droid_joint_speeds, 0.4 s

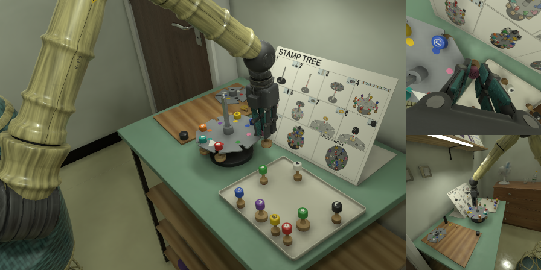R joints 145 -2 -9 102 10 -43 -18, 748 -284 112, 0 0 -100, 8 -100 0, 20. Torso joints 499. Base. Camera -14 -983 779, 51 67 -54, 73 -67 -15

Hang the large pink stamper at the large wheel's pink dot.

[0.03, -0.04, 0.04, 0.06, 0.02, 0.03, 0.04, 1.00, 0.000, 0.000, 0.000, 0.000]
